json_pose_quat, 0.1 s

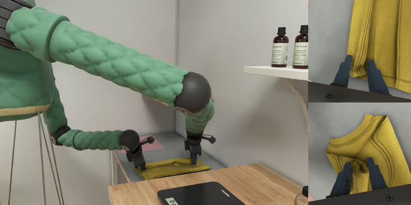R 800 17 834, 16 34 -93, -22 -90 -37, 29. L 548 40 832, 41 47 -78, -1 -85 -52, 28. Base. Camera 208 -1131 1360, 32 93 -18, 95 -32 0
{"right": {"position": [0.800, 0.017, 0.834], "rotation": [0.180, -0.974, 0.124, -0.057], "gripper": 0.029}, "left": {"position": [0.548, 0.040, 0.832], "rotation": [0.265, -0.941, 0.060, -0.202], "gripper": 0.028}, "base": [0.000, 0.000, 0.000]}

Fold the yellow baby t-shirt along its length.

{"right": {"position": [0.797, 0.019, 0.839], "rotation": [0.152, -0.977, 0.141, -0.053], "gripper": 0.027}, "left": {"position": [0.547, 0.033, 0.836], "rotation": [0.234, -0.950, 0.051, -0.198]}}
